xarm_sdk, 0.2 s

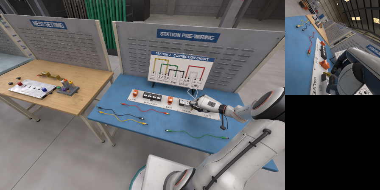R 616 -89 111, 46 29 -84, 21 88 42, 0, tips 24 51 155, 26 78 157, 9 64 89, -14 61 79, -31 60 72. Base. Camera 19 177 780, 67 19 -72, 27 -96 0
arm.set_servo_cartesian([615.8, -89.1, 110.6, 153.6, 20.4, 156.9])
arm.set_gripper_position(0)
arm.move_thumb(24.0, 50.7, 154.7)
arm.move_index(26.4, 78.5, 156.9)
arm.move_middle(9.4, 63.8, 89.2)
arm.move_ring(-14.1, 60.5, 79.4)
arm.move_little(-31.2, 59.6, 72.0)
base.move(0.0, 0.0, 0.0)

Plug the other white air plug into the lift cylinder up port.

arm.set_servo_cartesian([640.4, -127.7, 120.4, 154.3, 35.9, 148.2])
arm.move_thumb(27.6, 72.6, 143.3)
arm.move_index(30.2, 57.6, 143.6)
arm.move_middle(9.4, 63.2, 89.5)
arm.move_ring(-14.3, 60.8, 79.2)
arm.move_little(-30.4, 59.3, 72.3)
base.move(0.0, -0.1, 0.0)
